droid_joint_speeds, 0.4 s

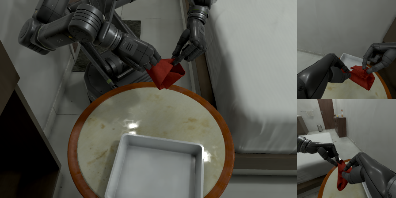R joints 33 52 4 108 84 -74 22, 522 -293 804, -4 62 -78, 99 12 4, 0, tips 17 39 124, 17 56 124, 6 45 63, -10 43 56, -22 41 51. L joints 70 -1 -58 83 43 -53 63, 555 -230 783, -18 -69 -70, -95 31 -6, 0, tips 15 -40 125, 16 -54 126, 6 -45 63, -10 -43 56, -22 -42 51. Torso joints 123. Camera 931 -711 1274, -48 47 -74, 69 72 0

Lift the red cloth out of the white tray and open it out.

[-0.01, 0.00, 0.01, 0.01, 0.00, 0.00, 0.00, 0.86, -0.002, -0.068, 0.013, -0.009, 0.060, 0.012, 0.000, -0.004, 0.027, 0.000, -0.006, 0.025, 0.000, -0.003, 0.013, 0.41, -0.02, -0.25, -0.02, 0.07, -0.30, 0.21, 1.00, 0.000, 0.000, 0.000, 0.000, 0.000, 0.000, 0.000, 0.000, 0.000, 0.000, 0.000, 0.000, 0.000, 0.000, 0.000, 0.000]
